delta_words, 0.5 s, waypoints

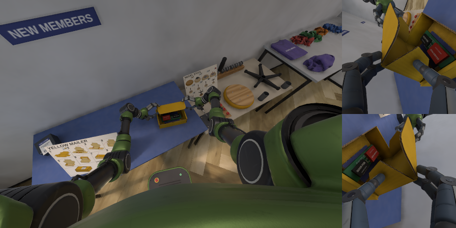R 105 808 544, -96 28 5, -26 -92 28, 57, tips 0 -37 146, 12 41 147, -12 34 147. L -105 807 492, 83 28 48, -10 92 -37, 56, tips 0 37 145, 12 -40 147, -12 -34 147. Base. Camera 992, 0 87 49, 100 0 0

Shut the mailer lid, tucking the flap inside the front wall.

R right 7 down 28 near 25 tipaway 17 ccw 10 tipleft 4 close 1t500498500i500493500m500500500 L right 5 down 30 near 25 tipaway 18 cw 10 tipleft 5 open 1t500503500i500505500m500499500 B500500500
